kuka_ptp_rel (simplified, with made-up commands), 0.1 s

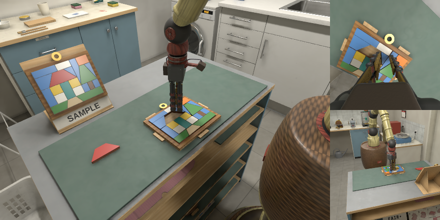R joints 0 15 40 95 0 29 -24, 546 5 57, 1 0 -100, 41 -91 0, 28. Torso joints 254. Camera 205 543 545, 46 -62 -63, -82 -57 -4

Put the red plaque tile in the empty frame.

PTP_REL {A1 -0.81, A2 -0.19, A3 -0.48, A4 -0.20, A5 -0.39, A6 1.06, A7 -0.13}
GRIP(52.5)
